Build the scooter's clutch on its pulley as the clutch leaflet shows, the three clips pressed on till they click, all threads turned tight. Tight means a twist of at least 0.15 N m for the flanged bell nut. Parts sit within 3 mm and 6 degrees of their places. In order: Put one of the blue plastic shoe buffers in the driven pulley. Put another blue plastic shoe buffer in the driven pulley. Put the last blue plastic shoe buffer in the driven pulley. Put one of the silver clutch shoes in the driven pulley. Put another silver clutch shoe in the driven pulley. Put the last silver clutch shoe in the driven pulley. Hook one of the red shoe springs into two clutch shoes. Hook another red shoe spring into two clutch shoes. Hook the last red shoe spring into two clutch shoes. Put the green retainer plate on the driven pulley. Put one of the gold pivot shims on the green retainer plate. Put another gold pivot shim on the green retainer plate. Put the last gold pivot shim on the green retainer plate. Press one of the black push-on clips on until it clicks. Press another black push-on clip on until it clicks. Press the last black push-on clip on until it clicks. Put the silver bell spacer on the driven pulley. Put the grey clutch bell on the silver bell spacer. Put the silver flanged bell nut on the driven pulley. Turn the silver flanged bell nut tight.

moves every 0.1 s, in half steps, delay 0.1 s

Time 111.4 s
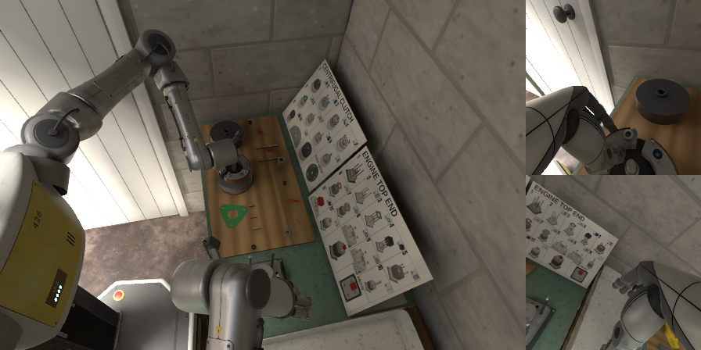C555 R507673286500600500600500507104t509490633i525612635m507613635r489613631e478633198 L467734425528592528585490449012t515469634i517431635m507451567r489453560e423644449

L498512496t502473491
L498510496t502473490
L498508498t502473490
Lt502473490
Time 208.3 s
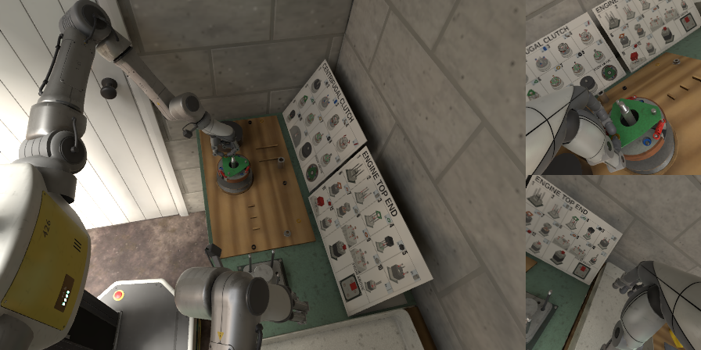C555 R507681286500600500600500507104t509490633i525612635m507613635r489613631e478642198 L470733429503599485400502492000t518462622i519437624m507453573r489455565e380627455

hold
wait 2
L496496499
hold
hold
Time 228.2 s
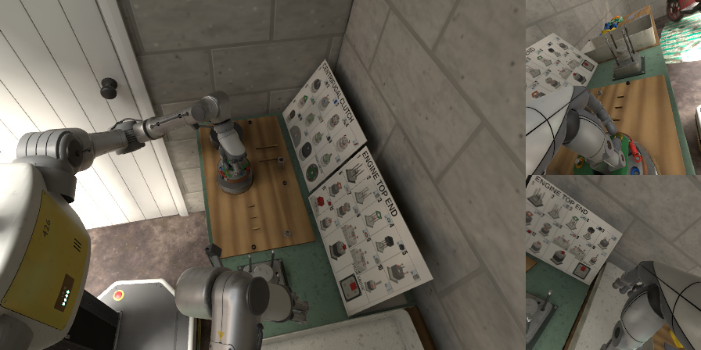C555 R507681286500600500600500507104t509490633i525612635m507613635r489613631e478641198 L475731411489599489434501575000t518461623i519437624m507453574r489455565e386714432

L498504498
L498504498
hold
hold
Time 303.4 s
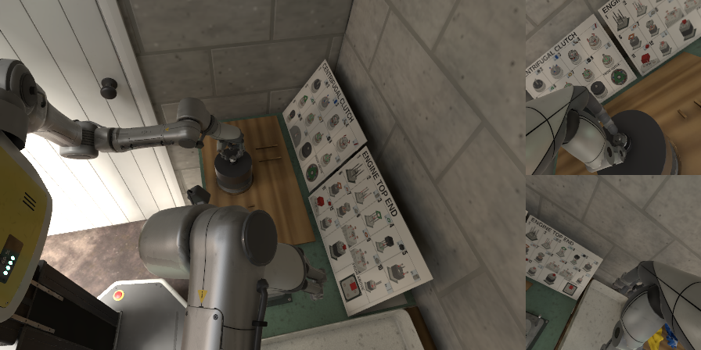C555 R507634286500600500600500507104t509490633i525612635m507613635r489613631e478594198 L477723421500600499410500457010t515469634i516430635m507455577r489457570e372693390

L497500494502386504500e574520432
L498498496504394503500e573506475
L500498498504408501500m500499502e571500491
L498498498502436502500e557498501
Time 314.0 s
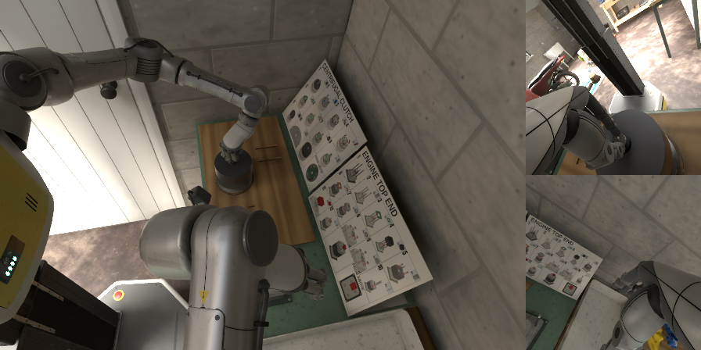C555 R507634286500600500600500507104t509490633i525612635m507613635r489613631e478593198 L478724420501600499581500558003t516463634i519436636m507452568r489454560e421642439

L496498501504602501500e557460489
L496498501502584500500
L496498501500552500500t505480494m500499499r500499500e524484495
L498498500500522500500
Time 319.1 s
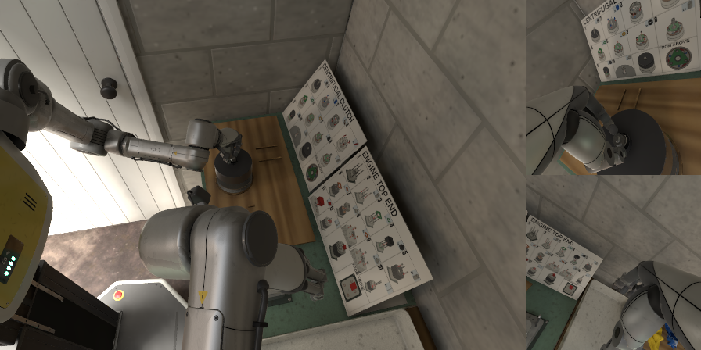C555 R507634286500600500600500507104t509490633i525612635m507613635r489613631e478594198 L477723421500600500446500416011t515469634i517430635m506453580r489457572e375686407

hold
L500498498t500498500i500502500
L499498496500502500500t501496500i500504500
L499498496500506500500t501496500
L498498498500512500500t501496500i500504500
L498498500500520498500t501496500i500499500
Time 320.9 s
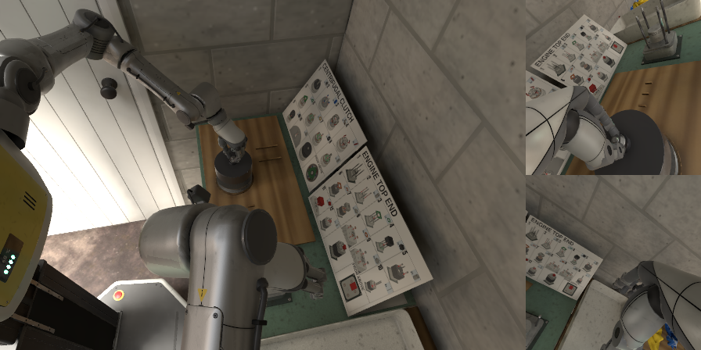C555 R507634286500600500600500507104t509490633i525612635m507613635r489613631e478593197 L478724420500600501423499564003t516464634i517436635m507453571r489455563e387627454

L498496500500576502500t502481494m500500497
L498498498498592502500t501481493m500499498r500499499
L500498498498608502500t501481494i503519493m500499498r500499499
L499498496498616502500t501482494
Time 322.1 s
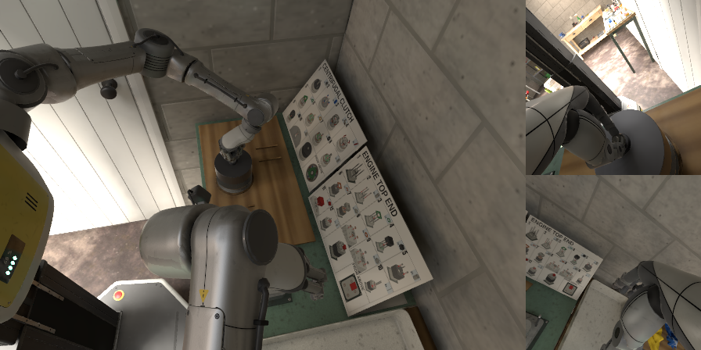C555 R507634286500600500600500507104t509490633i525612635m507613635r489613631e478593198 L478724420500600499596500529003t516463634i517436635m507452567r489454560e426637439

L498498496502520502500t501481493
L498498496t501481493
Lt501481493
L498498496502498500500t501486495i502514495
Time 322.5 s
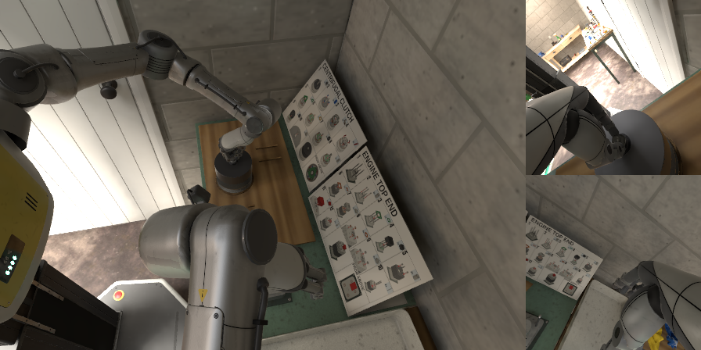C555 R507634286500600500600500507104t509490633i525612635m507613635r489613631e478593198 L478724420500600500598500521003t516463634i517436635m507452567r489454560e427637438

L498498496500494500500t500495499i501505499
L499496496500486500500t500501500i500499500
L500498498500470500500
L500498498500452500500i500499500
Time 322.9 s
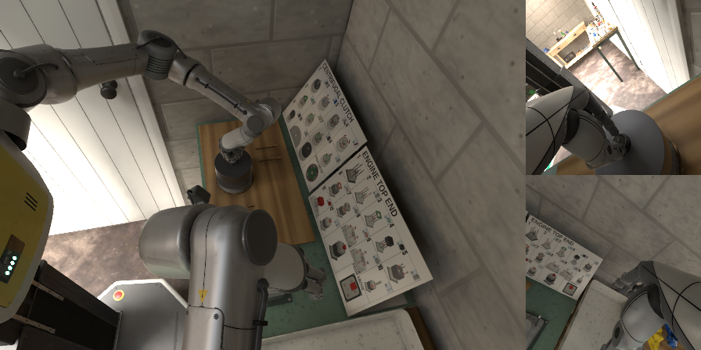C555 R507634286500600500600500507104t509490633i525612635m507613635r489613631e478593198 L478724420500600500595500531006t516465634i517434636m507452567r489454560e426637439

L500498500502422498500t500501500
L500498500502394498500t499503500i499498500
L498498502500378498500i499498499e436492532
L498496502498376498500i499498499
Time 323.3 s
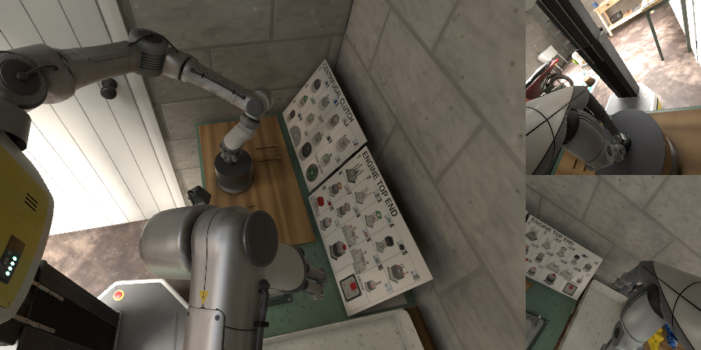C555 R507634286500600500600500507104t509490633i525612635m507613635r489613631e478593198 L478724420500600501555499584010t516468634i516432635m507452567r489454560e417637443

L498496502498378498500i500499500
L498498500500378498500m500500501r500501501e408476536
L496498501500376498500m500501505r500502505
L496496501500378498500r500503507
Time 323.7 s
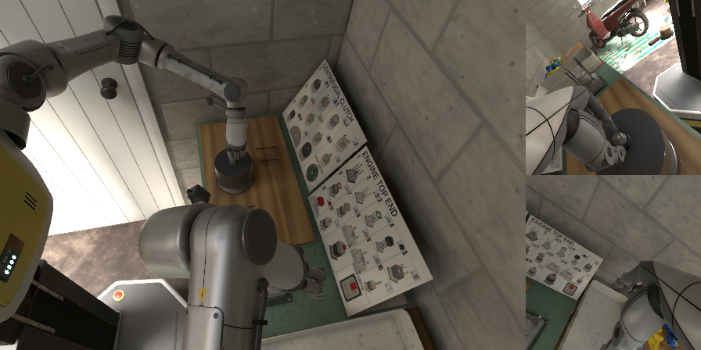C555 R507634286500600500600500507104t509490633i525612635m507613635r489613631e478593197 L478724421499600501472498596011t515468634i516430636m507452569r489455562e399631451

L496496501499394496500m500501508r500502507
L496498497499412496500e443490509
L497498490499422496500m500500505r500500503e420556488
L498498488499418496500r500500502e389636452
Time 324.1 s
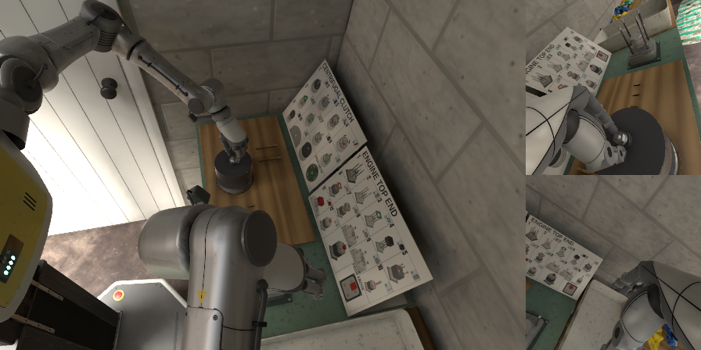C555 R507634286500600500600500507104t509490633i525612635m507613635r489613631e478594197 L478724421498600500418498558010t515468634i516430636m507453577r489457569e385630453

L496498497501406496500m500500502r500500502e384674416
L493498505503394496500i499500500m500500502
L494496503504384498500i499500500m500500502
L498498500504378499500i500499500
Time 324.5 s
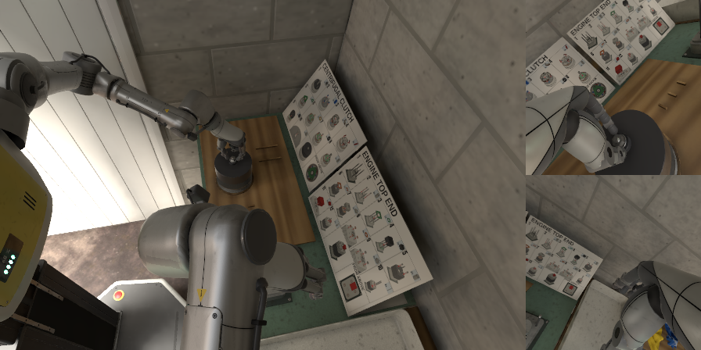C555 R506633286500600500600500507104t509490633i525612635m507613635r489613631e478593197 L477724421499600499400499491011t515469634i516430636m507453579r489457571e366663433

L500498498504374499500i500500499r500500501
L500500498504374499500i500500499
L498500496504374501500i500501500
L495498495504384501500i500500501e599564378
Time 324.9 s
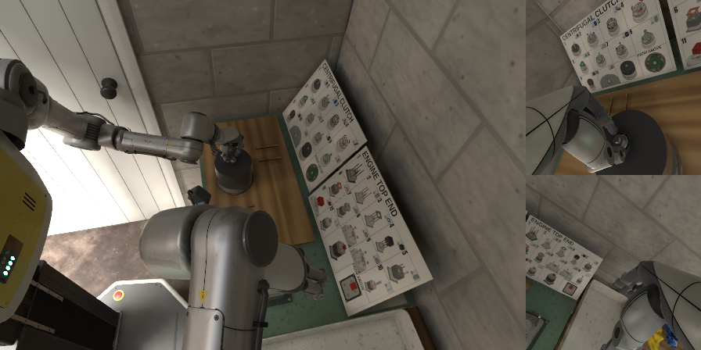C555 R507634286500600500600500507104t509490633i525612635m507613635r489613631e478593198 L477724421501600498444499417011t515469634i516430635m507453580r489457571e375688402

L497496492504400501500
L497496494504428503500
L498496496502462504500
L498498498
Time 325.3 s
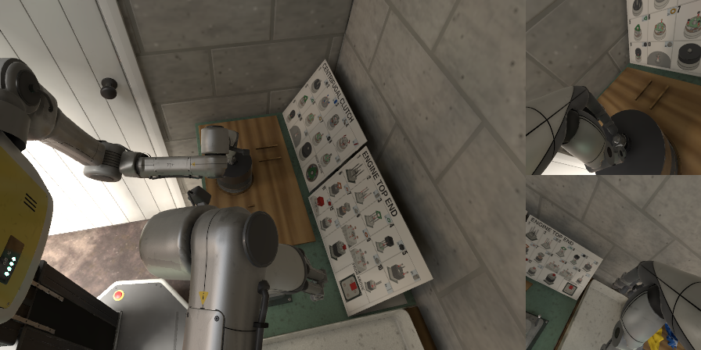C555 R507634286500600500600500507104t509490633i525612635m507613635r489613631e478593198 L477724420500600500492500400011t515469634i516430636m507453580r489457571e389693388

hold
hold
hold
Lt500499500i500503500
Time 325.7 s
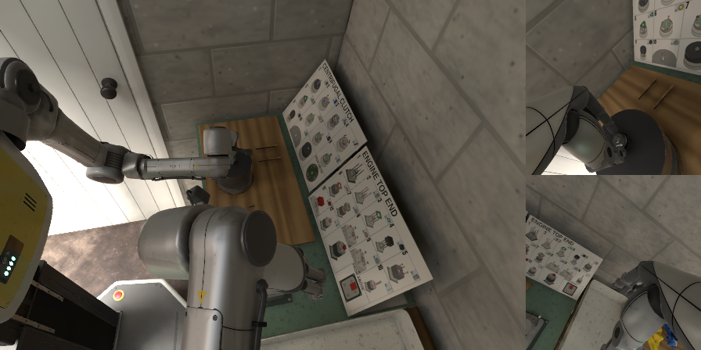C555 R507634286500600500600500507104t509490633i525612635m507613635r489613631e478593198 L477724420500600500493500400011t515469634i516430636m507453580r489457571e389693388

L500498498500502500500t501495500i501506500
L500498500500506500500i501507500
L498498500500512500500t501495500i501507500
L498498498500520500500t500499500i500503499
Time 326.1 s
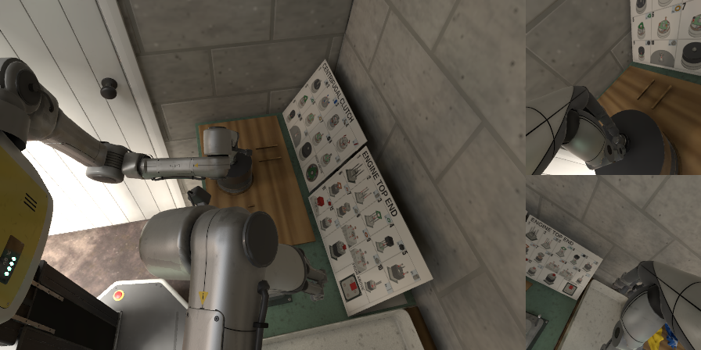C555 R507634286500600500600500507104t509490633i525612635m507613635r489613631e478593198 L478724420500600500489500401005t516465635i517435637m507453580r489457571e389693389

L498498498500528498500t501492498i501510497m500500499r500499499
L498500500500542498500t501485495i502517494m500500497r500500497e461486543
L498500500500560500500t502480493i504522492r500500497
L498498500500584500500t502481493m500500496r500500497
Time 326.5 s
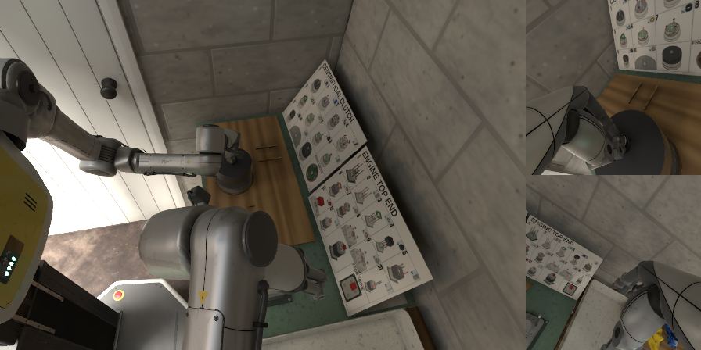C555 R507634286500600500600500507104t509490633i525612635m507613635r489613631e478593198 L478724421499600501461500408003t516464634i517436636m507453577r489457569e381691397

L498498500498606500500t502479493i504521492m500500497r500500497e422440613
L498498500498618498500t502479493m500500497r500500497
L498500500498620498500t502479493m500500497r500500497
L500500498498620498500t502479493m500500497r500499497
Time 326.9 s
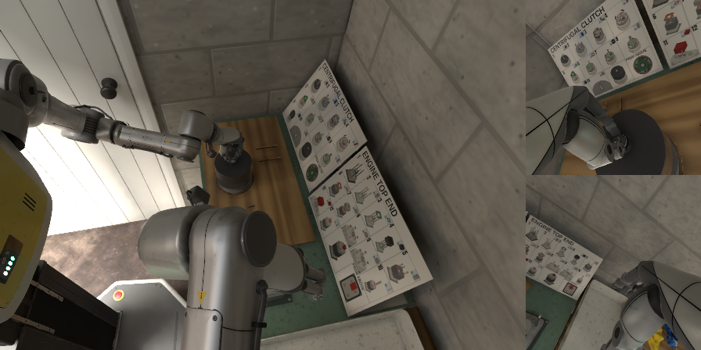C555 R507633286500600500600500507104t509490633i525612635m507613635r489613631e478593198 L478724421499600501407500462003t516464634i519437636m507453574r489457565e367675421

L499500496496620501500t502480493m500500497r500499497
L498500496496612501500t502479493m500500497r500499497
L498500496496602501500t503479493m500500497
L496500499496592501500t503479493m500499497r500499498
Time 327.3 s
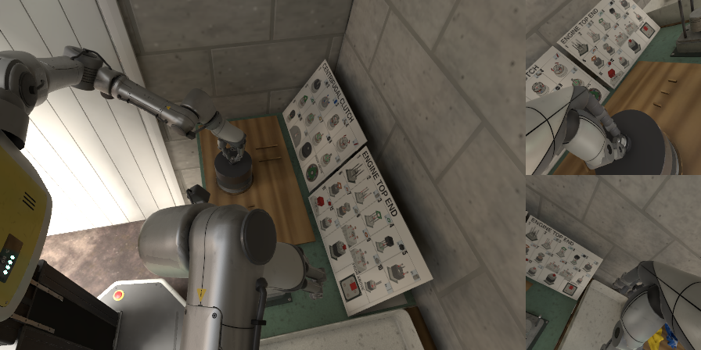C555 R507634287500600500600500507104t509490633i525612635m507613635r489613631e478594198 L478724420500600501408499540003t516465635i519438636m507453570r489455562e375644447

L496500502498586502500t503479492e600398542
L496500502500584502500t503479492m500499499r500498499
L496500501498596502500
L498500500498610502500t503479493
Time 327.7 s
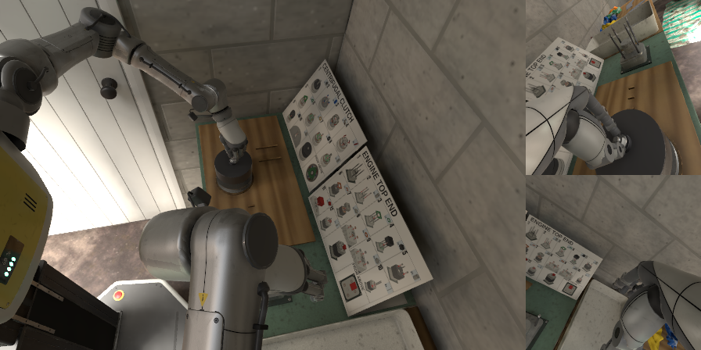C555 R507634286500600500600500507104t509490633i525612635m507613635r489613631e478594198 L478724420500600502448499586003t516463634i519436636m507452568r489453560e391631452

L498500498498618502500
L498500498500620502500
L498500498500622502500
L498500498502622504500
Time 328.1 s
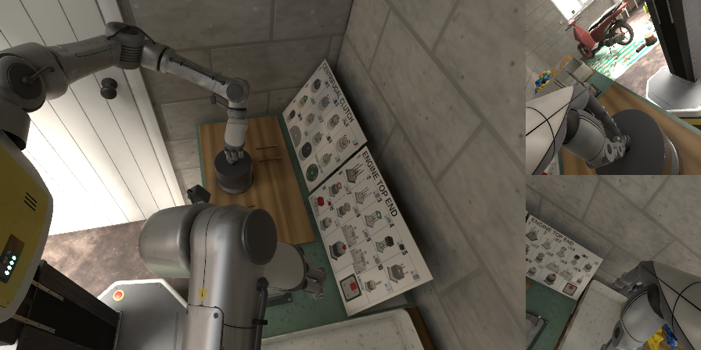C555 R507634286500600500600500507104t509490633i525612635m507613635r489613631e478593198 L478724420502600499529500596003t516464634i519436636m507452568r489453560e409638446

L498500498502622504500e597512455
L498500500504620501500
L498498500502608502500
L500498500502592502500
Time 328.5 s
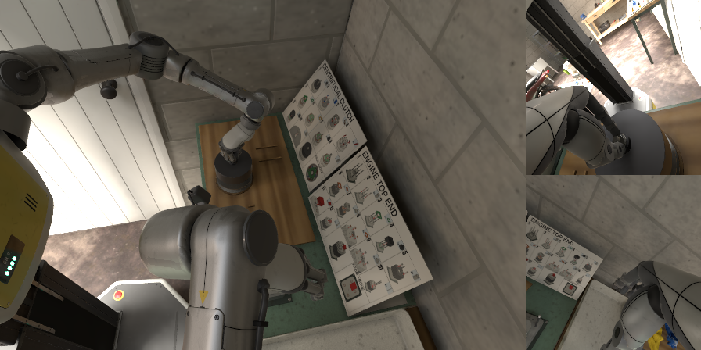C555 R507634286500600500600500507104t509490633i525612635m507613635r489613631e478593198 L477724420501600499589500545004t516464634i519437636m507452568r489453560e423639439

L500500500504562501500
hold
L500498500502506500500
hold
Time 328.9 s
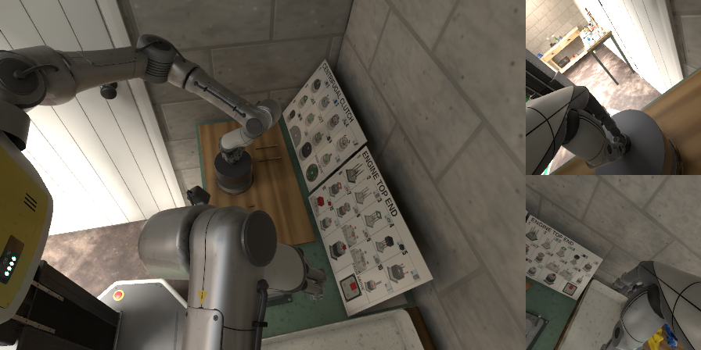C555 R507634286500600500600500507104t509490633i525612635m507613635r489613631e478593198 L478724420500600500598500519003t516464634i519436636m507452568r489453560e426639438

hold
L500498498502494500500t504481494i502519493
L500498498502486498500t502492497i500509497
L500500500500470498500t500501500i499500500
L500500500500450498500
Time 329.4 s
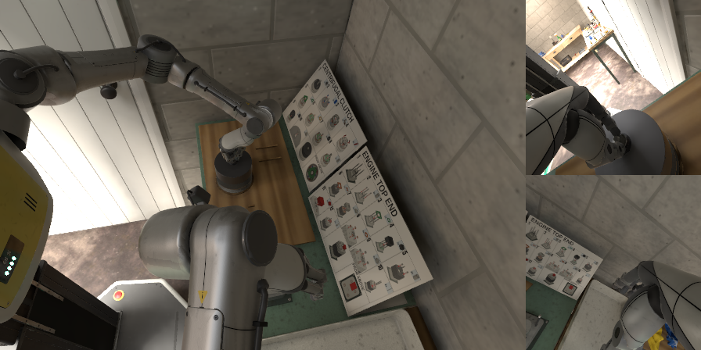C555 R507634286500600500600500507104t509490633i525612635m507613635r489613631e478593198 L478724420500600500597500525004t516464634i519436636m507452568r489453560e425640438

L500498498500422500500t500501500i501500500
L500498498500398500500i501500500e460496521
L500498500500384500500t500502500i501499500
L500498500500380498500t499505500i499495499m500501502r500501502
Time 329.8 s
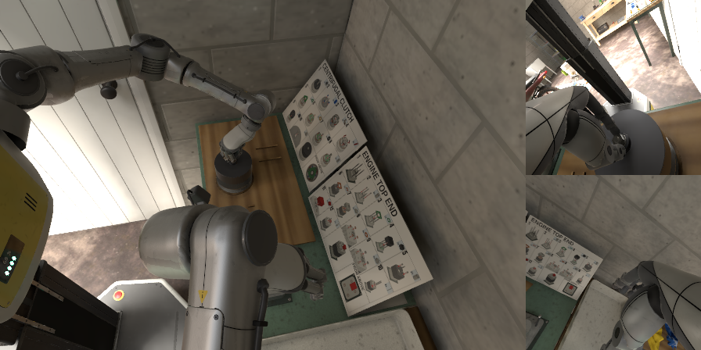C555 R507634286500600500600500507104t509490633i525612635m507613635r489613631e478593198 L478724420499600501567500574008t516466634i519433637m507452568r489453560e417639442

L498498498500380498500t499504500i498496498m500501506r500502505
L498496500500380498500t500502500m500500506r500503507e406484534
L498496500498380498500t500499500i498499499m500500507r500502507
L498498500499382496500i499501500m500500503r500501505e411466529
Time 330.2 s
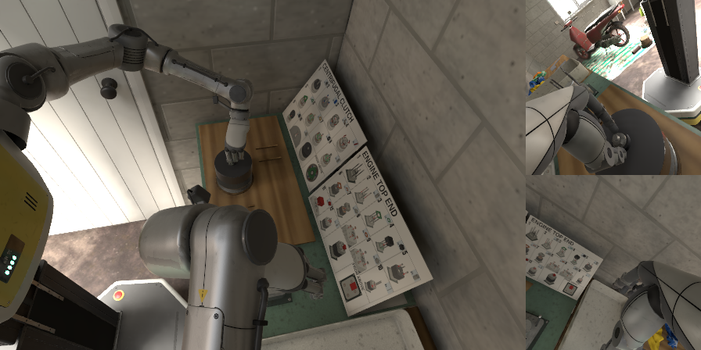C555 R507634286500600500600500507104t509490633i525612635m507613635r489613631e478593197 L478724421499600502490498599013t515470634i517428635m507452573r489456566e399635449

L498498500499392496500m500500502r500500504
L498496496499404496500m500500502e435482512
L497496492498410496500e418544488
L498498488498412496500m499500502e395616453
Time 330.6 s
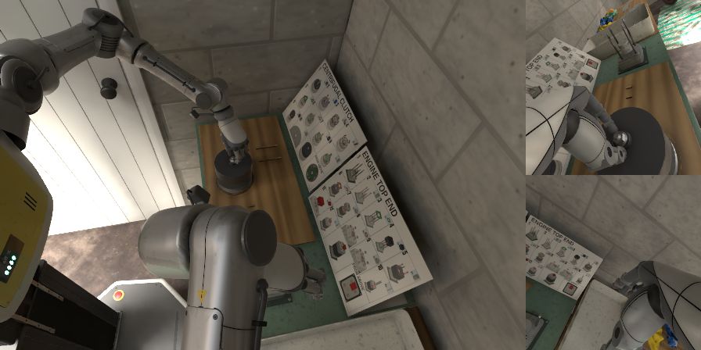C555 R507633286500600500600500507104t509490633i525612635m507613635r489613631e478593197 L478724421498600501426498567012t515469634i517429635m507453577r489456571e383633452

L497498494499408496500m499500502e395654423
L496498502504400498500m500500502
L496498502504388498500m500500502
L498498500504380498500
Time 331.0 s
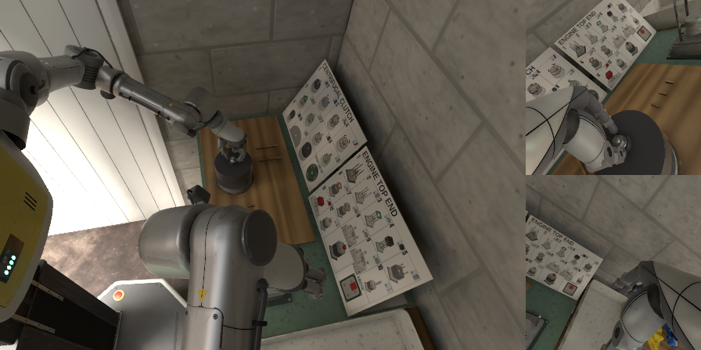C555 R507633286500600500600500507104t509490633i525612635m507613635r489613631e478594197 L478724421499600499400499508012t515469635i517429635m507453579r489456571e366664433

L498498498504378499500
L498498498504380499500
L498498498504380499500e577596341
L498498496504390499500
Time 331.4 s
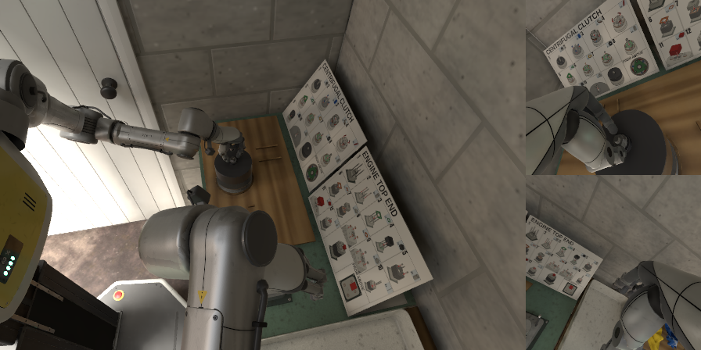C555 R507634286500600500600500507104t509490633i525612635m507613635r489613631e478594198 L478724421500600499428500431012t515469635i517429635m507453580r489456571e373688402

L497498492502408502500
L497498494502440502500
L498498498502472502500
hold
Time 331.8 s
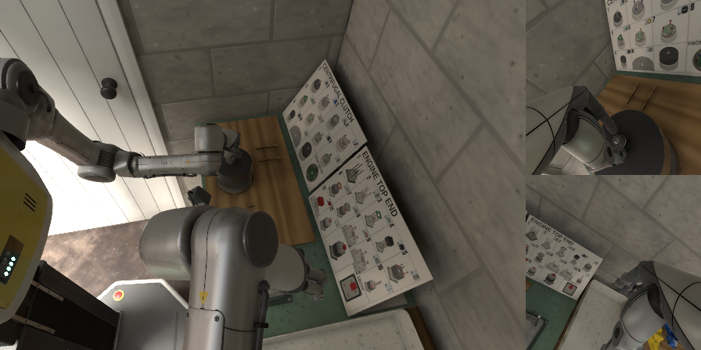C555 R507634286500600500600500507104t509490633i525612635m507613635r489613631e478593198 L478724420501600500474500403012t515469635i517429635m507453580r489456571e385694387

hold
L498498498
hold
Lt501497500i500502500
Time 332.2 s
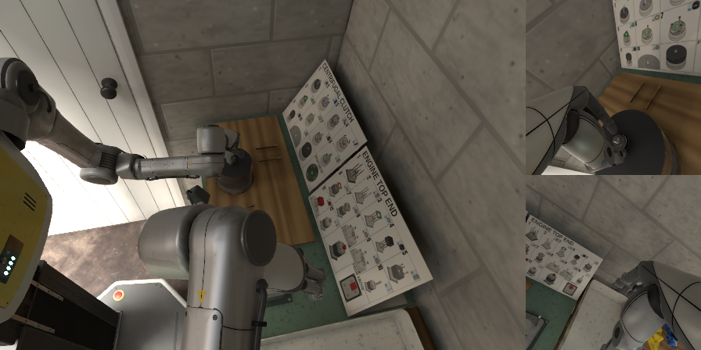C555 R507634286500600500600500507104t509490633i525612635m507613635r489613631e478593198 L477724421500600500476500403012t515469635i517429635m507453580r489456571e385694387

L498498498500502500500t501494500i500504500
L498498500500504500500i500504500
L498498500500508500500t501495500i500504500
L498498500500512500500t500500499i500505500
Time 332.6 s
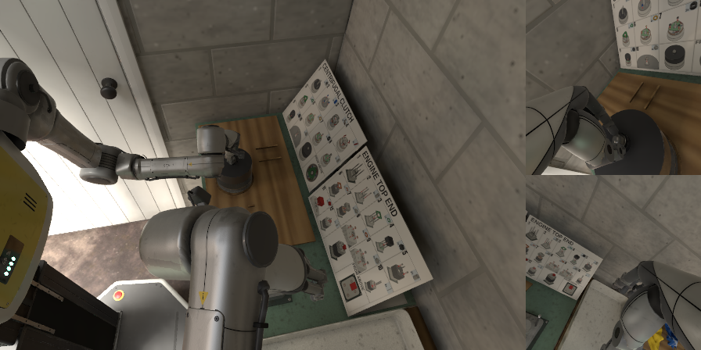C555 R507634286500600500600500507104t509490633i525612635m507613635r489613631e478593198 L478724420500600500474500403006t516465635i517433635m507453580r489456571e384694388

L498498500500520500500t500500499
L498498500500530500500t501493498i501504498
L498498500500546500500t502485496i502511496m500500497r500500497
L498498500500564500500t502478493i503517493e448474569
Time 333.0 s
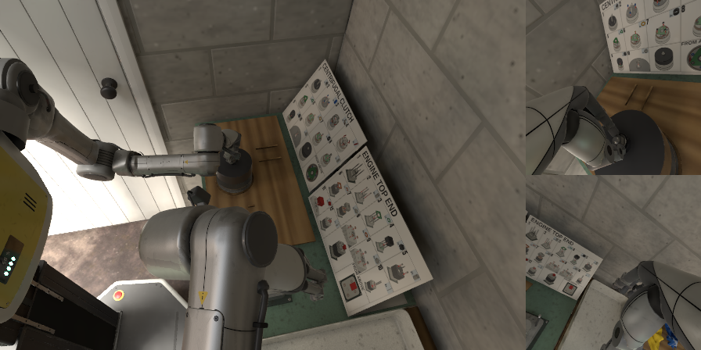C555 R507634286500600500600500507104t509490633i525612635m507613635r489613631e478593198 L478724420499600500458500409005t516465634i517435635m507453580r489456571e379692393

L498498500500588498500t502478493i503518493m500500496r500500497
L498498502498606498500t502479493m500500497r500500497
L498498502498614498500t502479493m500500497r500500497e448402644
L498498500498616498500t502479493m500500497r500500497
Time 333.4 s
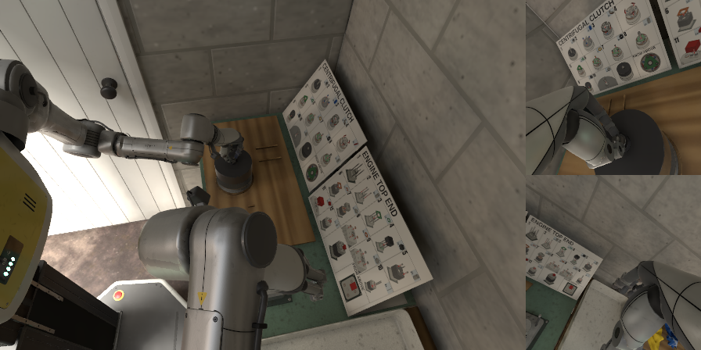C555 R507633286500600500600500507104t509490633i525612635m507613635r489613631e478593198 L478724420499600501412500452003t516463634i517436635m507453576r489456567e366679416

L500498498498618500500t502479493m500500497r500499497
L500498498496616501500t502479493m500500497r500499497
L500498498496608501500t502479493m500500497r500499497
L498498500496598501500t502479493m500500497r500499497e591362583
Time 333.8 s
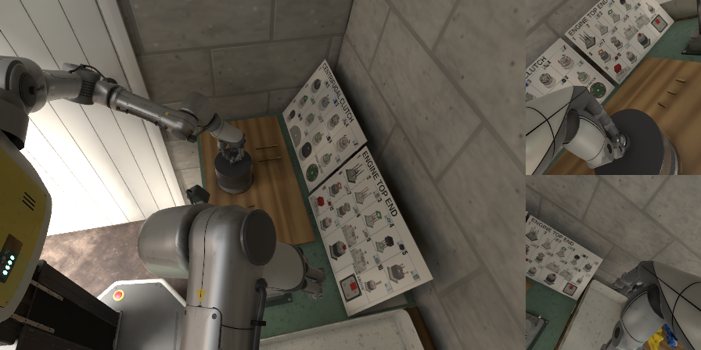C555 R507633286500600500600500507104t509490633i525612635m507613635r489613631e478594198 L478724420499600501405499532003t516463634i517436635m507452572r489455563e373648445

L498498502498594500500t502479493i503517494m500500497
L498498502498596500500t502479493m500499497r500499499
L500498500498602500500t502479493r500499499
L500498498496610501500t502480493
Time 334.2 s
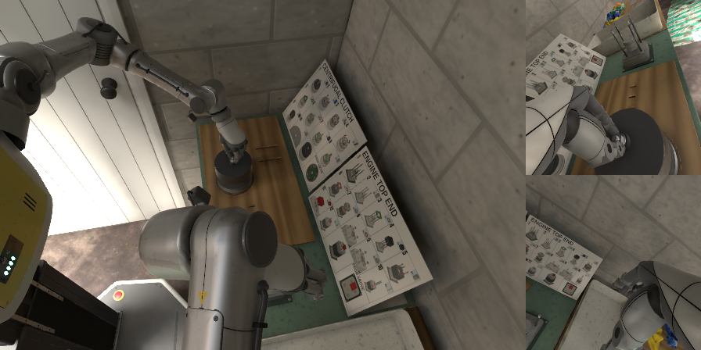C555 R507634286500600500600500507104t509490633i525612635m507613635r489613631e478594198 L478724421500600502445498584003t516462634i517435635m507452568r489454561e390636450

L499498496496614502500t502481493i503519493
L499498496498616502500t502481493
L499498496500618502500t501481493
L499498496502618502500t501481493
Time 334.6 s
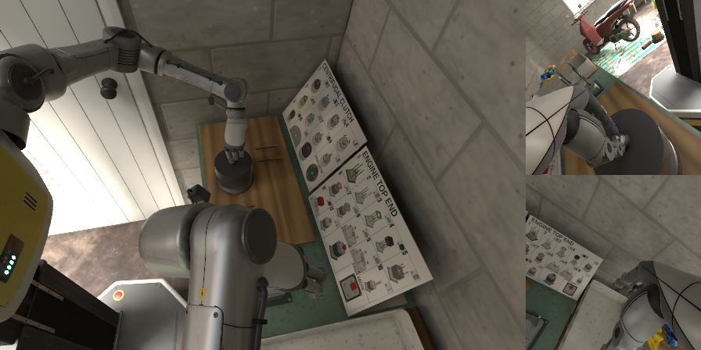C555 R507634286500600500600500507104t509490633i525612635m507613635r489613631e478593198 L478724421501600500522500598003t516462634i517435635m507451568r489454560e409641445

L499498496502610502500t501481493
L499498496502596502500t501481493
L498498496502570502500t501480493
L498498496502536502500t501481493
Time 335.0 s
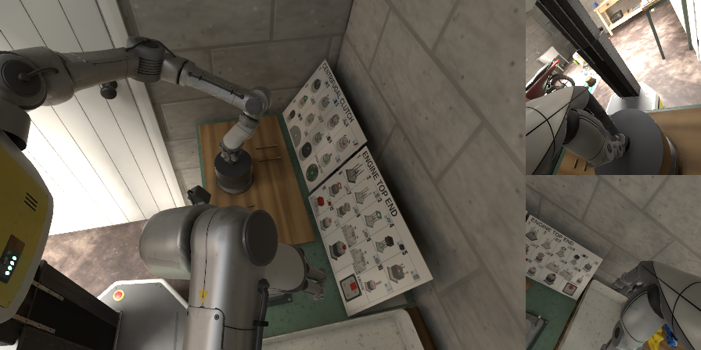C555 R507634286500600500600500507104t509490633i525612635m507613635r489613631e478593198 L478724421501600499581500559003t516462634i517435635m507451568r489454560e421642439

Lt501481493
Lt501480493
Lt501480493
L498498498500498500500t501489497i502511497
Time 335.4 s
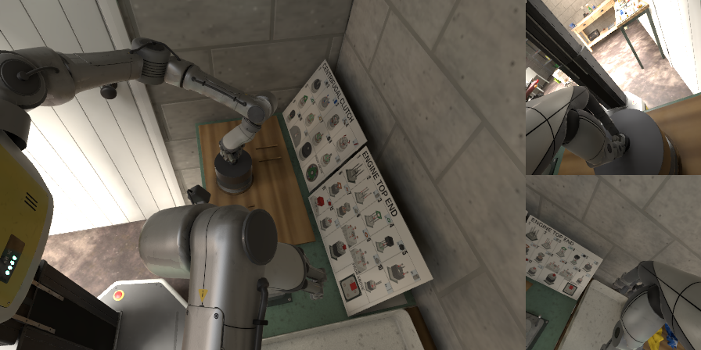C555 R507634286500600500600500507104t509490633i525612635m507613635r489613631e478593198 L478724420500600500586500551003t516463634i517435635m507451568r489454560e422642439

L498498498500492500500t500499500i500501500
L498498498500480500500t500501500i500499500
L500498498500464500500
L498498498500440500500t500501500i500499500
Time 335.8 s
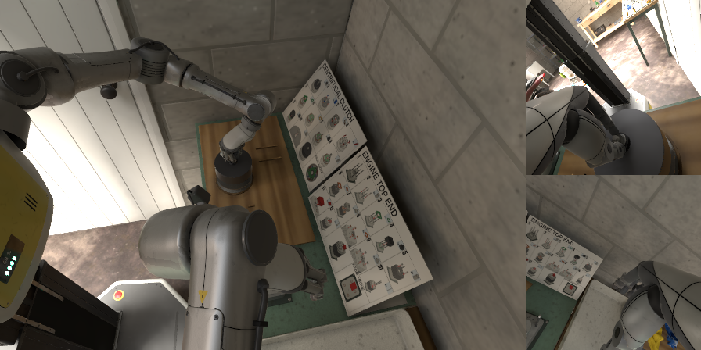C555 R507634286500600500600500507104t509490633i525612635m507613635r489613631e478593198 L478724420500600500578500563006t516465635i517433635m507451568r489454560e420642439

L498498498502410500500e453494524
L498498500500388500500t499503499i499497499
L498496502500378498500t499503499i499497499
L496496501500376498500
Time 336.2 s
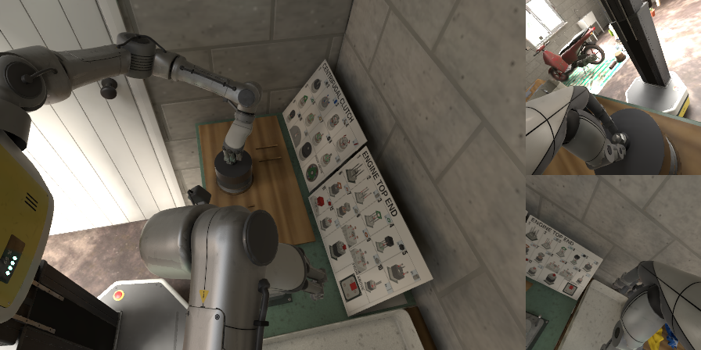C555 R507634286500600500600500507104t509490633i525612635m507613635r489613631e478593198 L478724421499600501517499599010t516467634i516430635m507451568r489454560e406641445

L496496501500376498500t500502500i500499500m500500502r500501504
L498498500499380496500i500501500m500502507r500503507
L498498498499392496500m500501505r500503507
L497498494499400496500r500501506e419514498
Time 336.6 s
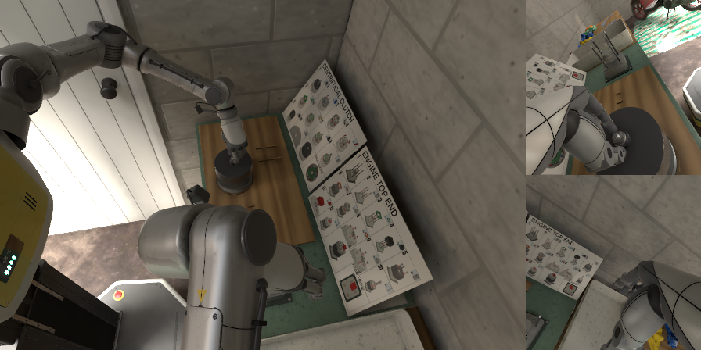C555 R507633286500600500600500507104t509490633i525612635m507613635r489613631e478594197 L478724421498600501439498579011t515469634i516429635m507453573r489456566e387637450

L497498494499402496500m500501504e410564471
L497498492499402496500r500500503e406614439
L497496494501398496500m500501504e415648404
L498496498504388498500
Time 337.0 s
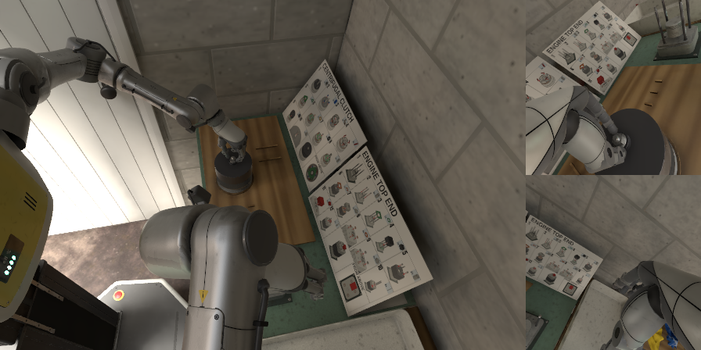C555 R507634286500600500600500507104t509490633i525612635m507613635r489613631e478594197 L478724421499600499403499523010t515469634i516430635m507454577r489457570e369655440

L498498500504378498500m500500502r500500501
L498498498504374498500m500499502
L498498496504374499500
L498498496504374501500m499499502
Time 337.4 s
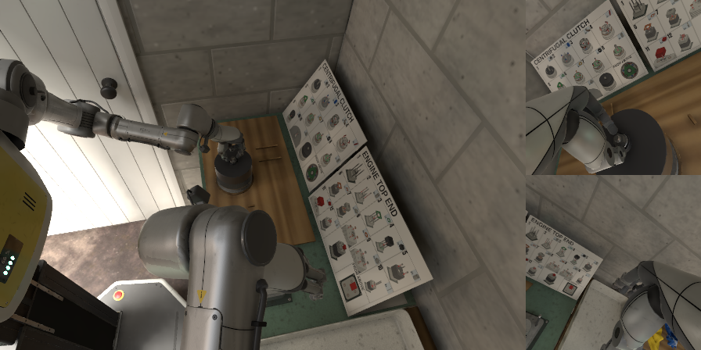C555 R507634286500600500600500507104t509490633i525612635m507613635r489613631e478594198 L477724421500600499419499441011t515469634i516430635m507454579r489457571e369684409

L499498496504376501500e602568364
L499498494504376501500
L499498494502384502500e619522404
L499498494502400502500e609506436
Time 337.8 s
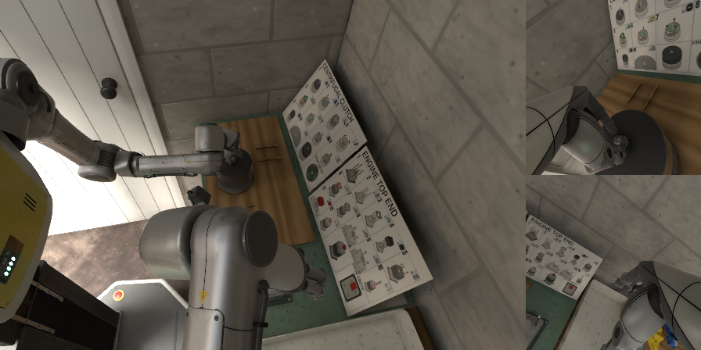C555 R507634286500600500600500507104t509490633i525612635m507613635r489613631e478593198 L477724421501600499492499400011t515469634i516430635m506453580r489457571e389694385

L498496496502428504500
L498496496502462504500
hold
hold
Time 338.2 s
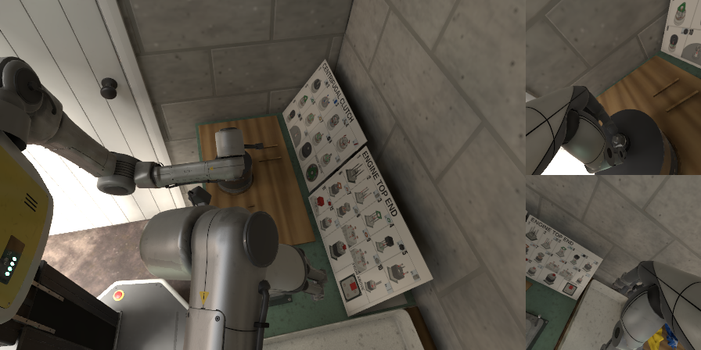C555 R507634286500600500600500507104t509490633i525612635m507613635r489613631e478593198 L478724420500600500524500403011t515469634i516430635m506453580r489457571e399694379

hold
hold
hold
L498500502
